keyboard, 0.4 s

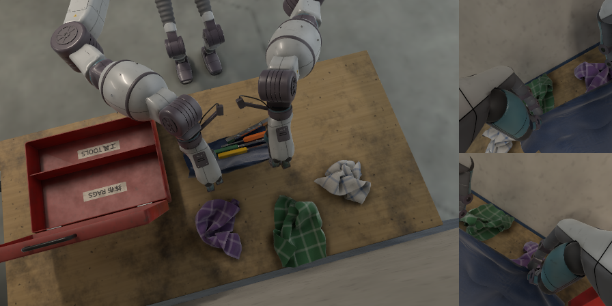R -86 1007 242, 4 100 2, 30 1 -95, 0, tips 23 50 152, 31 69 155, 6 62 151. L 98 1004 298, -4 100 -1, -29 0 96, 0, tips 22 -54 150, 30 -71 154, 5 -64 152. Base. Camera 2020, -3 96 29, 100 4 0

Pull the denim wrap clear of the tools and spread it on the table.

R> r23 L> r24
